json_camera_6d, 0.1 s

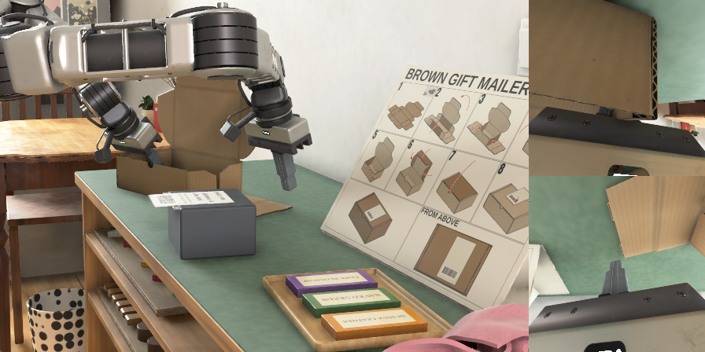R 42 11 1381, 21 88 42, -68 -18 71, 0. L -219 -14 1634, 44 66 61, -72 -14 68, 12. Base. Camera 340, 1 -98 -20
{"right": {"position": [0.042, 0.011, 1.381], "rotation": [-0.697, 0.441, -0.566, -0.685, -0.175, 0.708], "gripper": 0.000}, "left": {"position": [-0.219, -0.014, 1.634], "rotation": [-0.528, 0.742, -0.413, -0.723, -0.138, 0.677], "gripper": 0.012}, "base": [0.000, 0.000, 0.000]}

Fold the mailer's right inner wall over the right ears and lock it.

{"right": {"position": [0.048, 0.035, 1.384], "rotation": [-0.650, 0.461, -0.604, -0.727, -0.148, 0.671], "gripper": 0.000}, "left": {"position": [-0.217, -0.005, 1.639], "rotation": [-0.519, 0.755, -0.400, -0.730, -0.148, 0.667], "gripper": 0.012}, "base": [0.000, 0.000, 0.000]}
